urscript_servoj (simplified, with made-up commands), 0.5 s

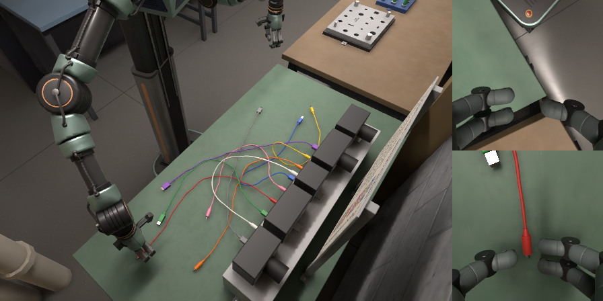R joints -25 59 56 79 -50 -19, 219 -695 41, 4 -4 -100, 96 -29 5, 19, tips 0 -19 130, 12 18 131, -12 17 131. L joints -14 15 125 15 -110 -41, 332 279 172, 0 0 -100, -64 77 0, 26, tips 0 22 130, 12 -21 130, -12 -21 130. Torso joints 882. Base. Camera 581 -833 954, -23 52 -82, 93 38 -2
right: servoj([-0.4343, 1.0378, 0.9842, 1.3717, -0.8663, -0.3402])
right: rq_move(216)
right: set_thumb([0.000, -0.019, 0.130])
right: set_index([0.012, 0.018, 0.131])
right: set_middle([-0.012, 0.017, 0.131])
left: servoj([-0.2358, 0.2613, 2.1829, 0.2689, -1.9229, -0.7151])
left: rq_move(202)
left: set_thumb([0.000, 0.022, 0.130])
left: set_index([0.012, -0.021, 0.130])
left: set_middle([-0.012, -0.021, 0.130])
set_torso([0.882])
set_base([0.000, 0.000, 0.0000])

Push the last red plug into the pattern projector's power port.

right: servoj([-0.2117, 0.8939, 0.7337, 1.2518, -0.8717, -0.5354])
right: rq_move(213)
right: set_thumb([0.000, -0.020, 0.130])
right: set_middle([-0.012, 0.018, 0.131])
left: set_thumb([0.000, 0.021, 0.130])
left: set_middle([-0.012, -0.022, 0.130])
set_base([0.000, 0.000, 0.0001])
